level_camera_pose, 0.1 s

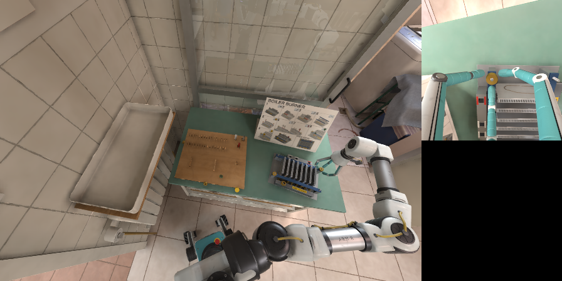R 672 927 337, 0 100 0, -78 0 -63, 33, tips 0 -23 199, 19 11 199, -20 12 200. Base. Camera 992, -1 86 50, 100 1 0
R668732334500600500422500437033t500500500i500500500m500500500 B500500500

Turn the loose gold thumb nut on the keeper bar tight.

R668732334500600500422500437024t500504500i496498500m505497500
